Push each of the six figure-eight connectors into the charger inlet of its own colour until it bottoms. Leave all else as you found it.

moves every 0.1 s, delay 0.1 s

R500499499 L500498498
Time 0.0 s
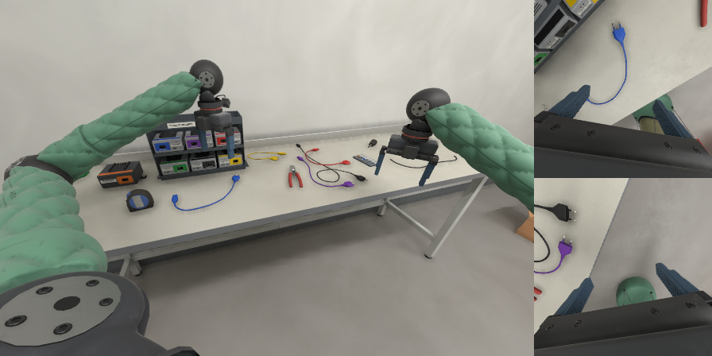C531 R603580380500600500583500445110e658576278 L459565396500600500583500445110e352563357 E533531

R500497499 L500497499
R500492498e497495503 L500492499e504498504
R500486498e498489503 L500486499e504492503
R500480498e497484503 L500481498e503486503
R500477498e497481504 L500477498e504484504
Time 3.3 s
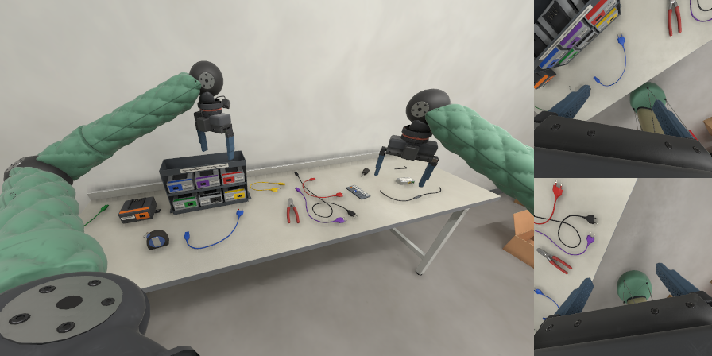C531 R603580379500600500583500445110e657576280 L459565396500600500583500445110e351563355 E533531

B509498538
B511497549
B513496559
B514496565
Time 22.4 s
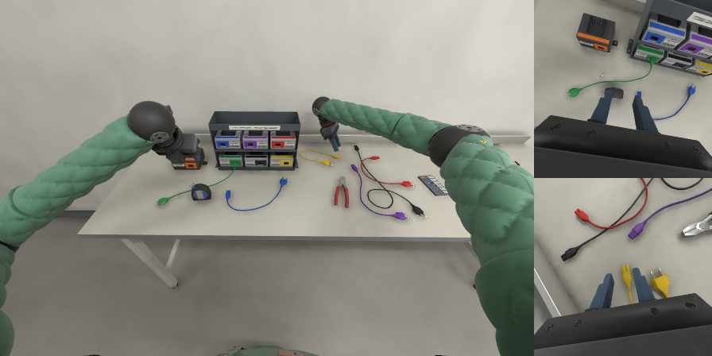C543 R588637447547585475453500412034e622570350 L438597376500585552600500499036e334604302 E500543

R498522497
R499523498500501500500e485513505
R500519498
R500511499
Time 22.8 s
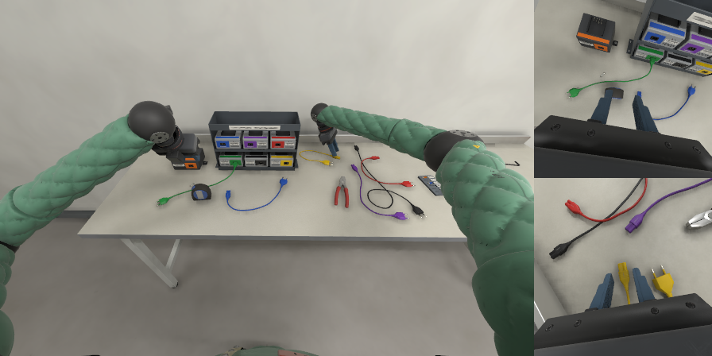C543 R587647446547585474452500412034e621574350 L438597376500585552600500499036e334604302 E500543

R500505499
hold
hold
R501499499500500501466
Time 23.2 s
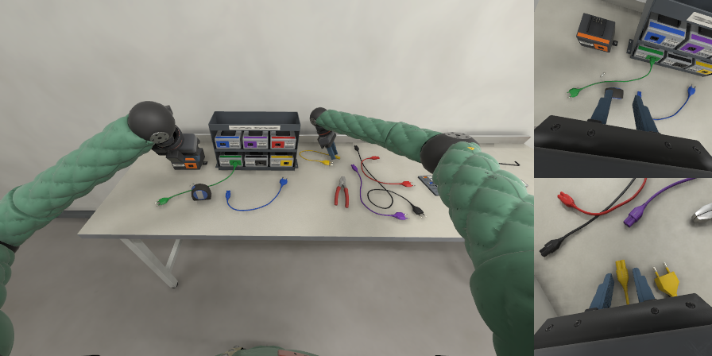C543 R587649446547585475452500412034e620575350 L438597376500585552600500499036e334604302 E500543

hold
hold
hold
R501497498
R501488498
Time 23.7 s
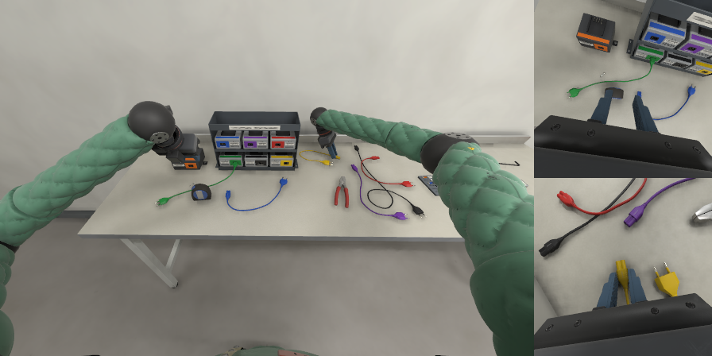C543 R587649446546585474452500412019e620575350 L438597376500585552600500499036e334604302 E500543

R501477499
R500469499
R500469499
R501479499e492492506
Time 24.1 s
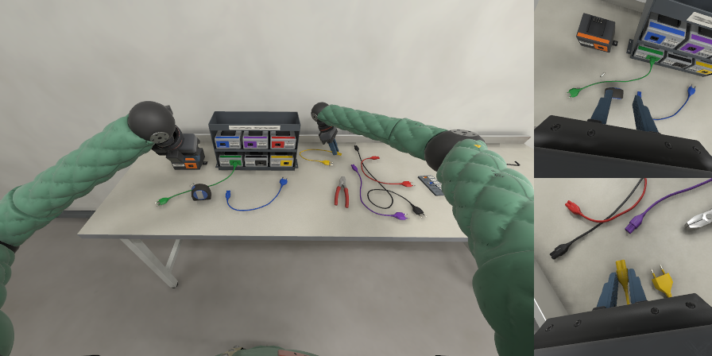C543 R587640446546585475452500412019e622571350 L438597376500585552600500499036e334604302 E500543

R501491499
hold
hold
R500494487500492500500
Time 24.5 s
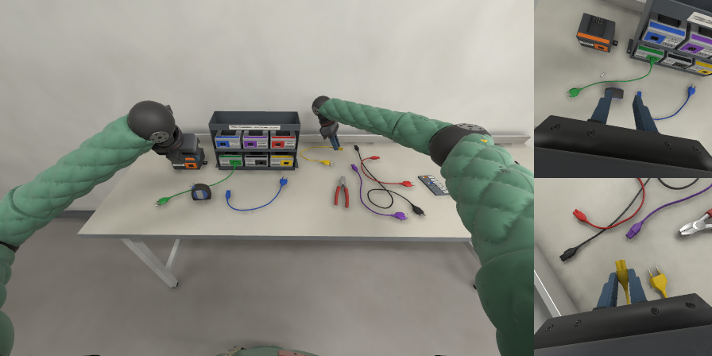C543 R587636446546585474452500412019e623569350 L438597376500585552600500499036e334604302 E500543

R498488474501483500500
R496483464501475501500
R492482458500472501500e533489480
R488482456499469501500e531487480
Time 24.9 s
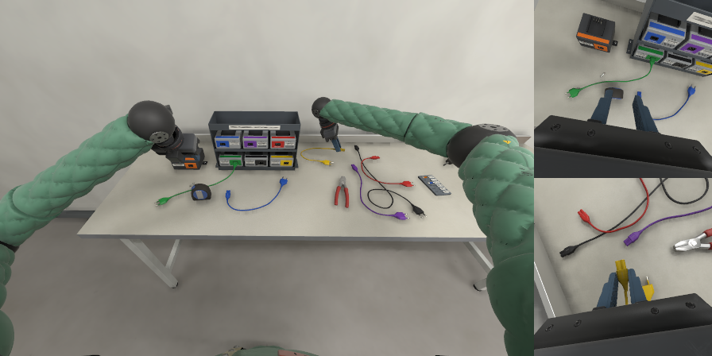C543 R585632436551585489477501403019e637565341 L438597376500585552600500499036e334604302 E500543

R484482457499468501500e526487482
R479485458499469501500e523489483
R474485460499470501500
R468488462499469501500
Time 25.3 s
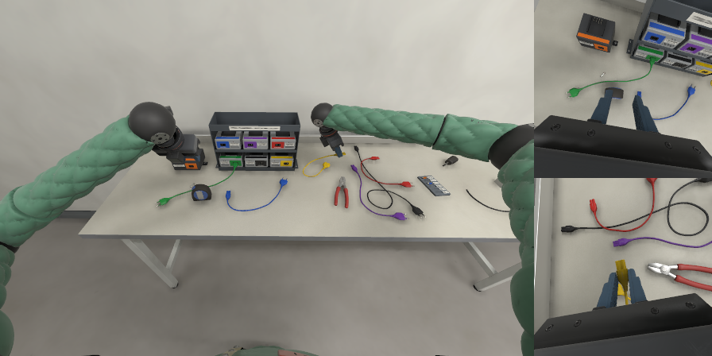C543 R578625419550586512521501402019e649559333 L438597376500585552600500499036e334604303 E500543

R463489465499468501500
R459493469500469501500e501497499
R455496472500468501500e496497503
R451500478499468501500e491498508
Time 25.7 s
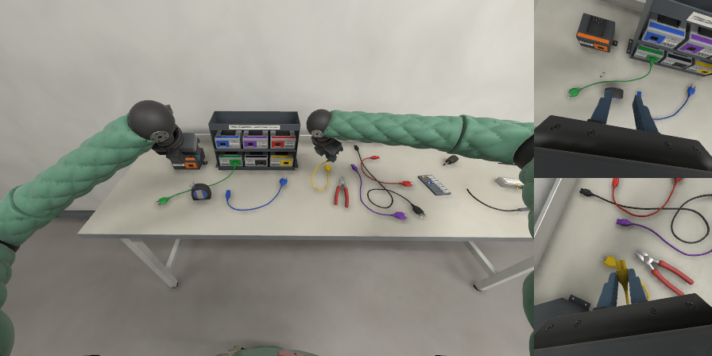C543 R562622405540586532562501422019e651557331 L438597377500585552600500499036e334604302 E500543

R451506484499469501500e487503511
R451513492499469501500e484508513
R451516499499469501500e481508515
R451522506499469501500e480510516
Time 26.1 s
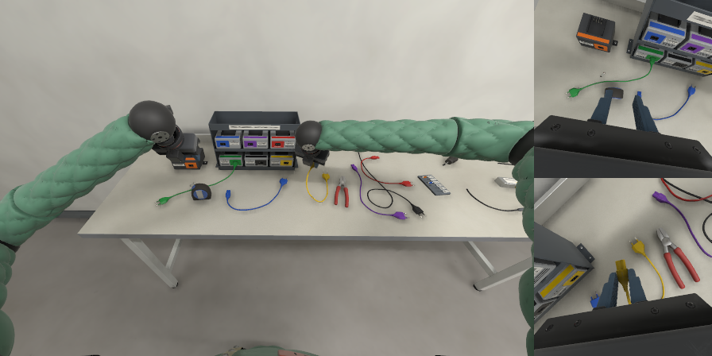C543 R541626400521587545590500457019e646558336 L438597377500585552600500499036e334604303 E500543

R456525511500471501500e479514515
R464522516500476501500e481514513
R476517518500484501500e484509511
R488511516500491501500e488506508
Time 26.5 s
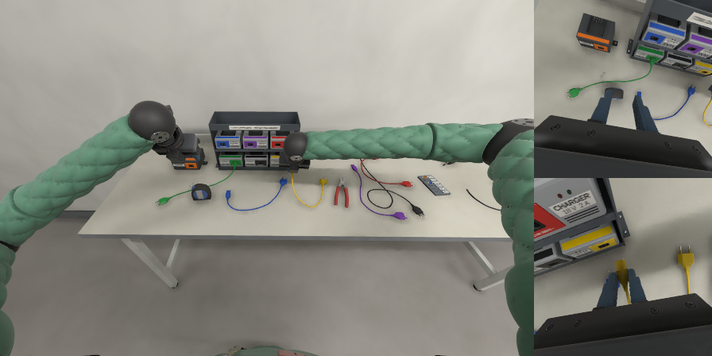C543 R526635405505587549599500490019e641561340 L438597377500585552600500499036e334604302 E500543

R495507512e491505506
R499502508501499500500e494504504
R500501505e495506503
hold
